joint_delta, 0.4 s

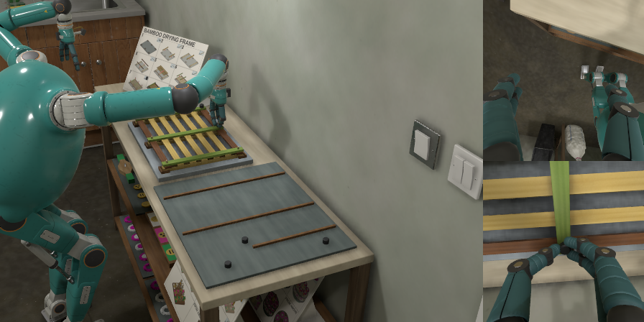R joints 113 64 -72 79 97 -90 -36, 609 -224 67, 1 5 -100, 22 97 5, 6, tips 0 -13 145, 12 9 146, -12 12 145. L joints 124 130 -69 132 -60 104 -56, 290 404 191, 0 0 -100, 0 -100 0, 126, tips 0 75 145, 12 -74 147, -12 -74 147. Torso joints 354. Base. Camera -426 -1833 958, 51 71 -48, 82 -58 0

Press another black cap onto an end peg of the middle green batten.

R494497499498497505499494t500510496i500493497m500491496 L500498500499500500501500 B500500500
